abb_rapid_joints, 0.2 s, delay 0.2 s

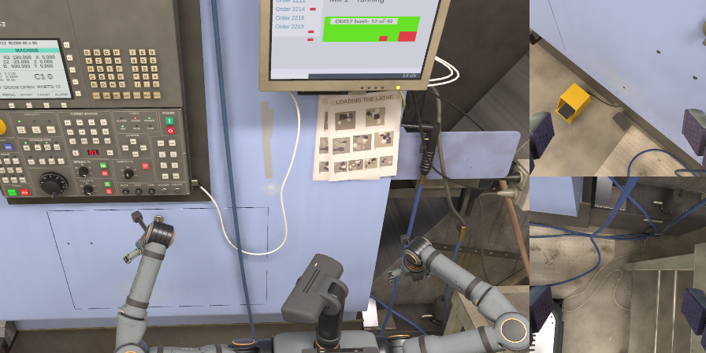R joints 30 123 134 112 -78 -148, 381 -335 961, 41 -15 -90, 5 -98 18, 106. L joints 52 100 108 83 -106 -132, 381 518 1109, 58 37 -73, 63 -77 11, 106. Torso joints 456. Camera -782 208 2133, 84 -4 -55, -4 -100 1
T_ROB_R: MoveAbsJ [29.9,123.1,133.5,111.8,-77.6,-147.7], vmax, fine, tool0;
T_ROB_R: g_MoveTo 105.9;
T_ROB_L: MoveAbsJ [51.9,99.9,108.4,82.6,-106.0,-131.7], vmax, fine, tool0;
T_ROB_L: g_MoveTo 106.0;
Set_torso [456.4];

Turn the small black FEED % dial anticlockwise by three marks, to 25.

T_ROB_R: MoveAbsJ [30.0,122.8,133.6,111.6,-77.9,-147.6], vmax, fine, tool0;
T_ROB_L: MoveAbsJ [52.7,101.3,101.5,86.4,-101.5,-133.5], vmax, fine, tool0;
T_ROB_L: g_MoveTo 66.0;
